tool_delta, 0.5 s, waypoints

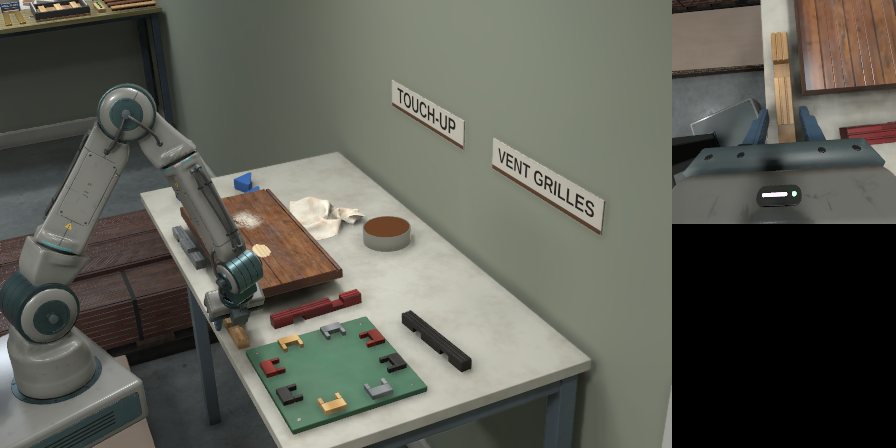R -270 972 1490, -22 83 51, 92 0 40, 44. Base. Camera 993, -2 45 89, 100 5 0

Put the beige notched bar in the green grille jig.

R502500502500498500500 B500500500
